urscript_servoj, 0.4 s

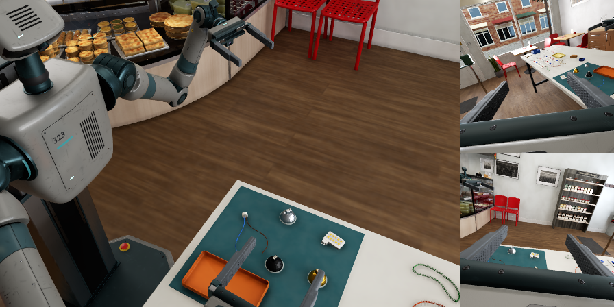R joints 56 28 -15 78 -68 79 -51, 727 -149 296, 15 99 -9, 99 -14 1, 128. L joints -7 47 72 125 -75 82 -21, 409 531 321, 88 -44 -16, -46 -88 -10, 128. Torso joints 666. Camera 812 -551 933, -31 67 -67, 92 40 -2
servoj([0.9699, 0.4874, -0.2702, 1.3616, -1.1945, 1.3760, -0.8974]) # right
rq_move(0) # right
servoj([-0.1288, 0.8215, 1.2525, 2.1820, -1.3091, 1.4316, -0.3717]) # left
rq_move(0) # left
set_torso([0.666])

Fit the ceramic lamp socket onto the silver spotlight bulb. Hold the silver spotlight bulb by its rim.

servoj([0.9701, 0.4823, -0.2763, 1.3608, -1.1971, 1.3795, -0.9062]) # right
rq_move(15) # right
servoj([-0.1294, 0.8161, 1.2277, 2.1957, -1.3280, 1.4195, -0.3683]) # left
rq_move(33) # left
